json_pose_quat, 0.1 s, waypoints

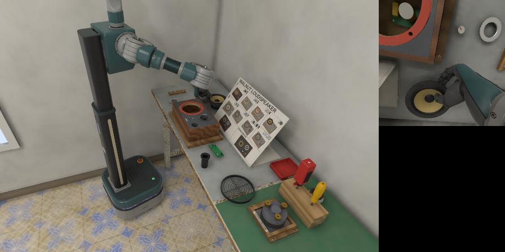R 509 -214 59, 63 -53 -57, -43 37 -82, 30, tips 15 24 125, 24 70 125, 6 69 125, -10 40 66, -22 39 60. Base. Camera -392 -1242 898, 47 63 -62, 82 -57 3
{"arm": {"position": [0.509, -0.214, 0.059], "rotation": [0.196, -0.369, 0.805, -0.421], "gripper": 0.030, "thumb": [0.015, 0.024, 0.125], "index": [0.024, 0.070, 0.125], "middle": [0.006, 0.069, 0.125], "ring": [-0.010, 0.040, 0.066], "little": [-0.022, 0.039, 0.060]}, "base": [0.000, 0.000, 0.000]}

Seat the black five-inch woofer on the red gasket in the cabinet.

{"arm": {"position": [0.509, -0.214, 0.060], "rotation": [0.194, -0.369, 0.806, -0.420], "thumb": [0.015, 0.026, 0.125], "index": [0.024, 0.069, 0.125], "middle": [0.006, 0.068, 0.125], "ring": [-0.010, 0.041, 0.067], "little": [-0.021, 0.040, 0.059]}, "base": [-0.001, 0.000, -0.001]}
